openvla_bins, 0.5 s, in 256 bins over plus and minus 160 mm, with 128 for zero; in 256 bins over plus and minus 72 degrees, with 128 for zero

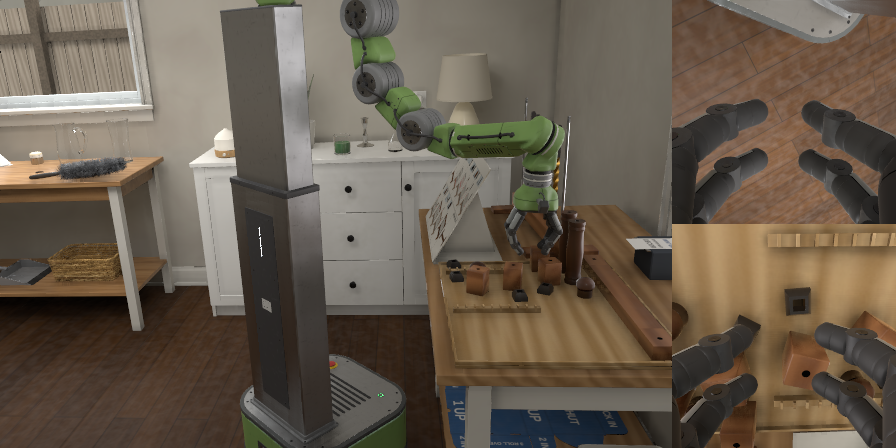R 447 51 1376, 2 94 35, -100 0 8, 38, tips 18 -27 146, 18 27 147, -18 27 147, -18 -27 147. L -192 151 2107, -21 98 7, -48 -4 -88, 20, tips 18 18 146, 18 -18 146, -18 -18 146, -18 18 146. Base. Camera 1402, -5 -95 -31

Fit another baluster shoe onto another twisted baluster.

120 161 128 118 126 126 86 128 126 128 128 130 128 128 130 128 128 127 128 128 128 128 128 128 128 41 128 128 128 128 128 128 128 128 128 128 128 128 128 128 128
